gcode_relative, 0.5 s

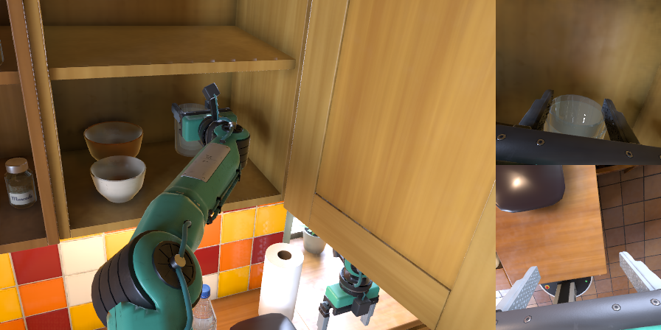R 600 -251 265, 0 0 -100, 0 -100 0, 110. L 950 9 683, 100 5 1, 5 -100 0, 67. Camera 60 288 1041, 80 -38 -47, -40 -92 8

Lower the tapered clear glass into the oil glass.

T2 G91 G1 X-0.3 Y0.0 Z-3.1 A0.0 B0.0 C0.0 S86.3
